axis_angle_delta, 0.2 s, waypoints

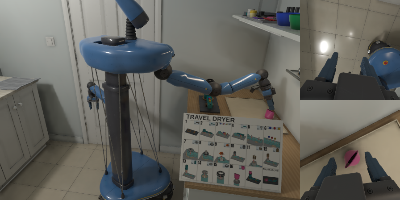R 556 -770 916, 10 -43 -90, -97 -23 0, 70. L 80 564 650, 0 0 -100, 50 -87 0, 56. Base. Camera -941 -969 1547, 70 58 -42, 64 -77 0

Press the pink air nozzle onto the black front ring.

right position: -0.1 -0.5 -0.6; rotation: -0.76 -0.50 0.41 0.4
left position: 0.0 0.0 0.0
base: 0.0 0.0 0.0
